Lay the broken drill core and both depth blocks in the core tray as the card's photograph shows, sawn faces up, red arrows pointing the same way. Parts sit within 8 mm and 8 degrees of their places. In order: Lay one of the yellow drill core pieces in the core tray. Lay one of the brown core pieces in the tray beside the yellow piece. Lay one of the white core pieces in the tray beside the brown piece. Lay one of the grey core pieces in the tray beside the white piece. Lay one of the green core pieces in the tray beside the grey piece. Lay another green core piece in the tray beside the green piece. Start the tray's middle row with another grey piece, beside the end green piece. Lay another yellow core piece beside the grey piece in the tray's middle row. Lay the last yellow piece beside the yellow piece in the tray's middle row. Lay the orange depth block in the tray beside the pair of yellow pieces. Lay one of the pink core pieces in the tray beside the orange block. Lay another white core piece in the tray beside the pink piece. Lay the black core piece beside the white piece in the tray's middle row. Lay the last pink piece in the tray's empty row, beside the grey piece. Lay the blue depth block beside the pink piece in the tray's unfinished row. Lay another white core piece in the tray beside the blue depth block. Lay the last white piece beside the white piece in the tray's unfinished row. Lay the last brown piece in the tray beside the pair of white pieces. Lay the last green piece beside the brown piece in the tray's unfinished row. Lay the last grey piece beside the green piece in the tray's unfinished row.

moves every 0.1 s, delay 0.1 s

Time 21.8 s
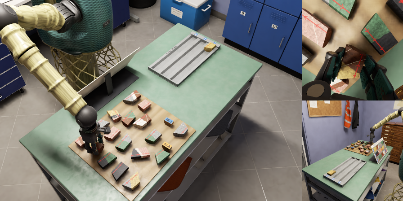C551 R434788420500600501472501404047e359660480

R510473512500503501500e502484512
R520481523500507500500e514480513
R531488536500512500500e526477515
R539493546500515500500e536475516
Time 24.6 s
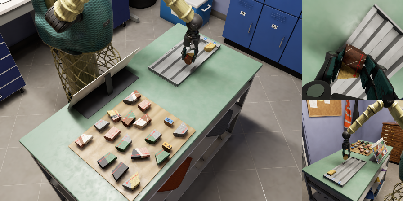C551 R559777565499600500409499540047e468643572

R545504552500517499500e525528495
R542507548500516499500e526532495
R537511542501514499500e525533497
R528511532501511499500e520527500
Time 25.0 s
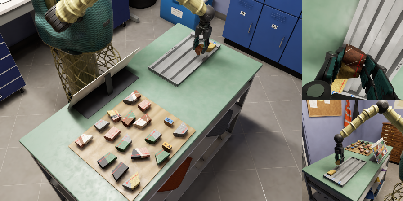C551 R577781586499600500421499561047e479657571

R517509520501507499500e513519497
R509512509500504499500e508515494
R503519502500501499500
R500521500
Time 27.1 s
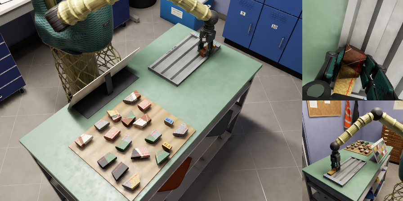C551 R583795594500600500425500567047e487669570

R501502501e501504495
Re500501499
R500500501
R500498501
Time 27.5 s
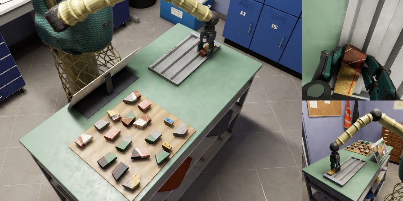C551 R584795594500600500425500567059e488671568

R500488500
R499477499
R494472492e487481492
R486472483e483477485
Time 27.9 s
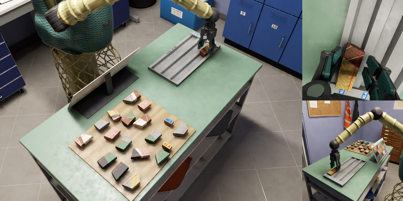C551 R583787593500600500425500566059e485666567

R476476470500500500500e477472477
R468481461e473471472
R462490455e471474468
R458497452500501501500e470477466
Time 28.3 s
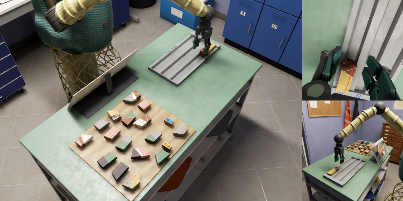C551 R570779577501600500425501566059e473654556

R456500451e469480467
R455499452e468481468
R454499452500501500500e467482469
R454499454e467483471
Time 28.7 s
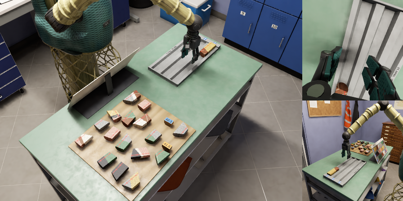C551 R553779559501600500426500567059e463647545

R452500455e466485471
R452500457499501501500e465487473
R451500458e464488475
R450499458e462488475
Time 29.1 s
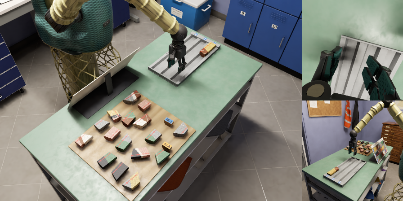C551 R529779537501600500427501568059e443638529

R449499459500501501500e461489476
R448500460e460491478
R448500462e459492480
R447500463e458493481
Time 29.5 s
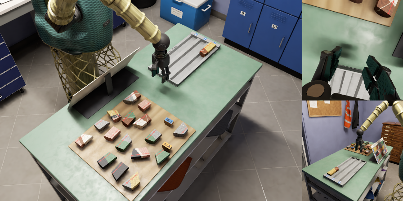C551 R506779519501600501428500569059e424634518

R446502464499501501500e458494482
R447505465e459496484
R451507469e464498487
R459508475e472500489
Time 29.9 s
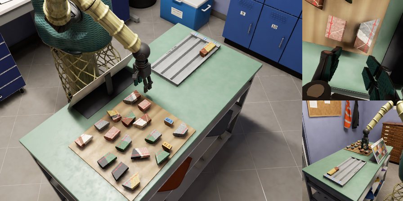C551 R483782504501600500428501570059e405632510

R472507483499501501500
R484506490
R494503496
R499501499
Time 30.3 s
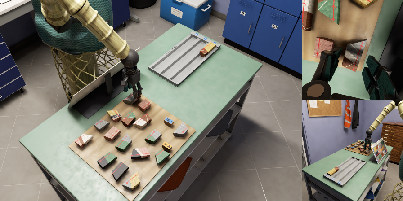C551 R475784499501600500429501570059e400632508

hold
hold
R500510501
R500519501
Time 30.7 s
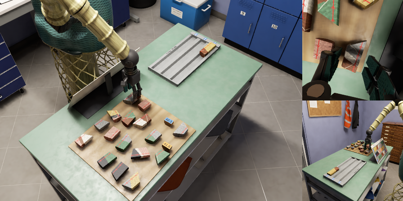C551 R474786499500600500429501570059e402633508

R500521501e515510494
R500518501e512510493
R500512501e510507496
R501508501501500500480e508504499
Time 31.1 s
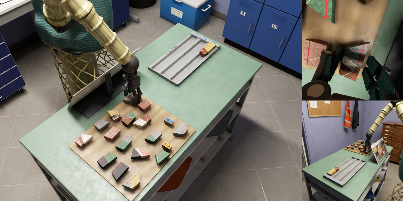C551 R474794499500600500429500570059e408636506

Re504502500
R500500500
hold
R499498500
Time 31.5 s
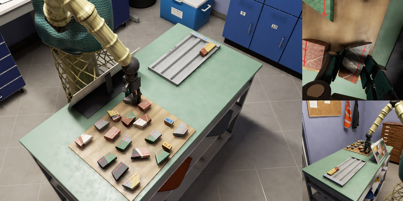C551 R474795499500600501429500570047e409637506

R500491500
R500481500e485492503
R500472501e478489505
R501467502e476489506
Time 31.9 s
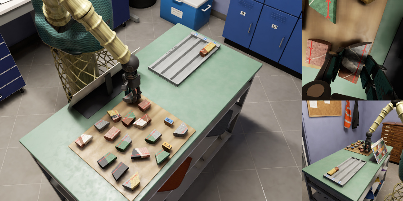C551 R474788499500600501429500570047e403634507

R508471505e485491507
R517477510e499494508
R531486519e518497510
R542491526499499500500e532500512
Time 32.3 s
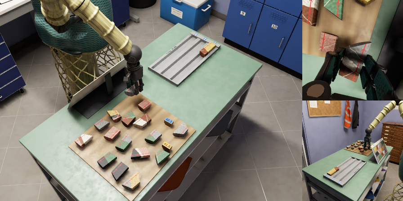C551 R480778502500600501429500570047e400631510

R548496531e540503515
R551498534500499500500e543505516
R551499536e543507517
R550499536e541507518
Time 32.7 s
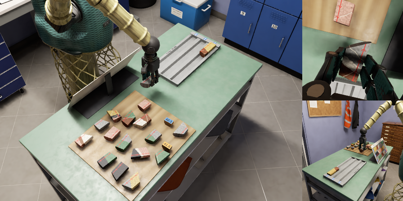C551 R504777518499600500428499569047e422632519

R550499538501499499500e540508519
R549500539e540509521
R548500539500499499500e539510522
R548499540e537511523
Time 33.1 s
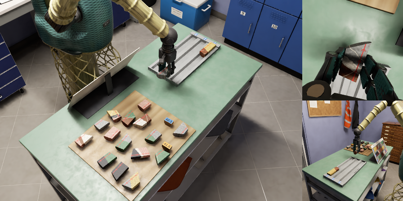C551 R525777535499600500427499568047e440636528

R547499541e536512524
R546500541500499499500e535514525
R545500541e533514525
R544501542e533516526
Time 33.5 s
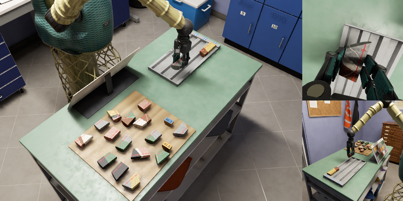C551 R543777551499600500426499567047e452641537

R543504543e533518527
R542507544500499499500
R538510540
R531511533e526521521
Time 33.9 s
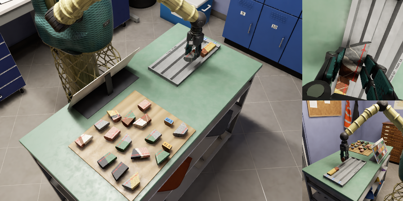C551 R564780572499600500426500567047e470651553

R520511522e518517512
R511511512501500499500e511512507
R505515506e509511504
R502521502e509512501
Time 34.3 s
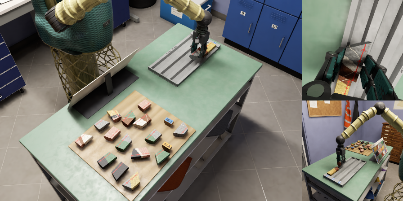C551 R570785579500600500426500567047e476656556

R500520500
R499512499
R498504499
hold
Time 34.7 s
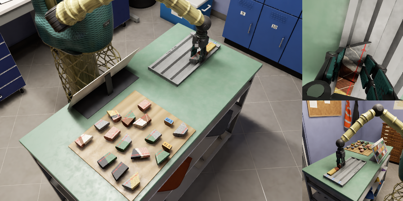C551 R570793579500600500426500567047e479661557

hold
hold
R504501503500499500500
R507503507
R506504507499499500500
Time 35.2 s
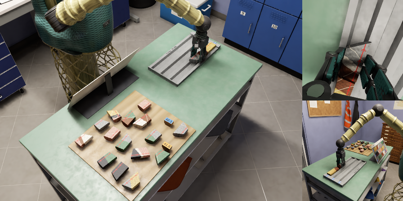C551 R571793580500600500425500566047e480662558

R503504504499500500512
R500502501500500500500
R500501500
hold
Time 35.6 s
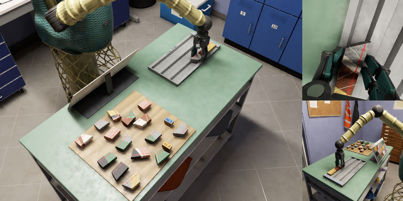C551 R573795581500600500425500566059e481663559

R500498501
R499488501
R499478498e492488497
R498472490e488485491
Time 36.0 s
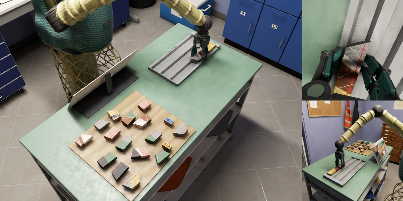C551 R573793581500600500425500566059e480662559

R495472481e485485486
R491476466e482487478
R488483454500499500500e481490470
R486491446e482494466
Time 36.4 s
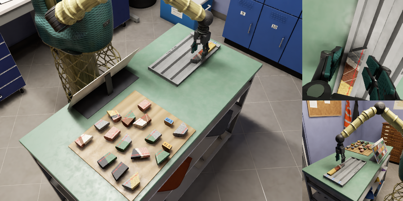C551 R570781573500600500425500566059e474655553

R486497442e483498465
R485500441e483500465
R484500440500499500500e482501466
R484500440e481502467
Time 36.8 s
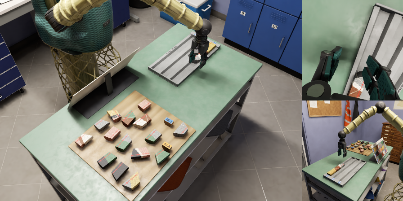C551 R563779544500600500424500565059e464654534

R484500441e482505467
R485500442499499501500e482506469
R485500442e482507470
R485500441e482507471
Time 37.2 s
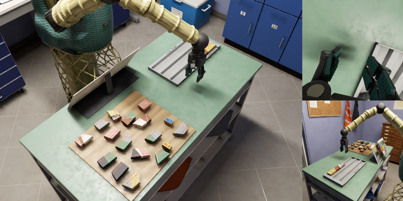C551 R556779518500600500423500564059e455657519

R485499441e482508471
R485499441500499500500e482510472
R485500442e482511474
R485500441e483513475
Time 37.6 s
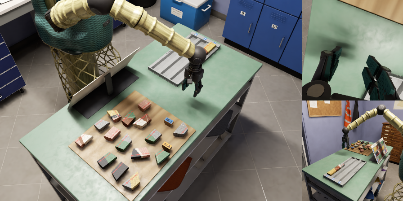C551 R550779491500600500422499563059e447661506

R485501441499499500500e485514476
R485503442e486516477
R485505443e488518478
R487507449e491518481
